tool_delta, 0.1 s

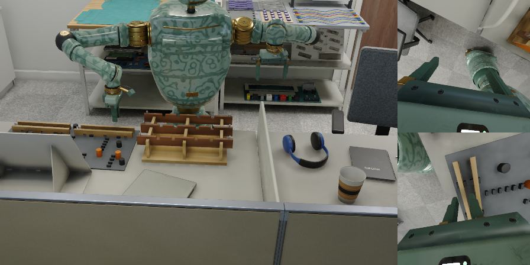R -350 924 1628, 0 100 1, -9 1 -100, 26. L 324 773 1733, 0 100 0, -99 0 -13, 110. Base. Camera 1007, 1 52 85, 100 -1 0

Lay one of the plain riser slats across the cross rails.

R500499507 L500500500 B500500500
